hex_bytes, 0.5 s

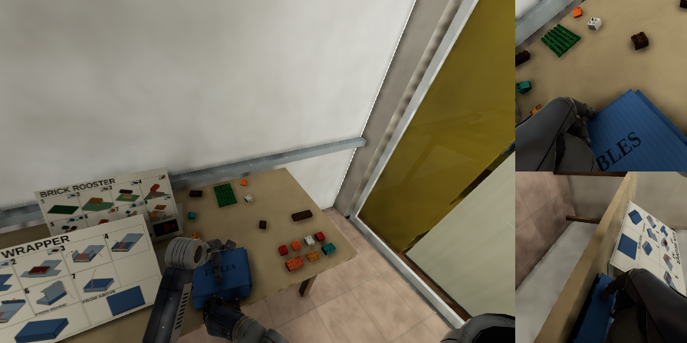R -112 652 176, -17 59 79, -98 -1 -21, 50, tips 16 2 125, 15 91 125, 6 44 75, -10 40 66, -21 39 60. L -129 634 280, 20 96 -20, 8 -22 -97, 73, tips 15 12 123, 15 -109 123, 6 -44 75, -10 -40 66, -21 -39 60. Base. Camera 1444, 0 61 79, 100 0 0

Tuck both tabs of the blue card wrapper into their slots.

7F38018398008008007DC80B80E7FD80080080080080080080080080080080080080382E8088008008006058008008007FB82C809800800800800800800800800800800800800
